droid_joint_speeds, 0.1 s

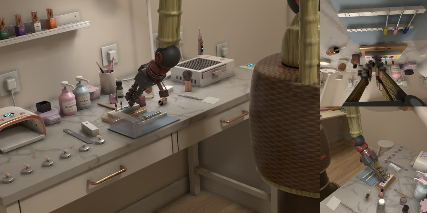R joints -6 34 38 99 23 -40 -4, 682 3 62, 72 -17 -67, 23 97 0, 6. Torso joints 263. Camera -447 1439 676, 54 -77 -34, -83 -55 -7

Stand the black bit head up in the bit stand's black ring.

[0.00, 0.01, 0.01, -0.01, 0.00, -0.01, 0.01, 0.94, 0.000]
